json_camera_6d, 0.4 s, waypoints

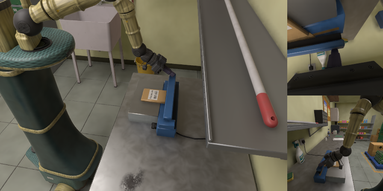R 155 -116 1121, 80 53 29, 17 -66 73, 0. Camera 783, -1 -76 -65
{"arm": {"position": [0.155, -0.116, 1.121], "rotation": [-0.579, 0.535, 0.615, 0.173, -0.657, 0.734], "gripper": 0.000}}

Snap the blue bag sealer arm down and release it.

{"arm": {"position": [0.151, -0.154, 1.074], "rotation": [-0.621, 0.509, 0.596, 0.171, -0.654, 0.737], "gripper": 0.000}}
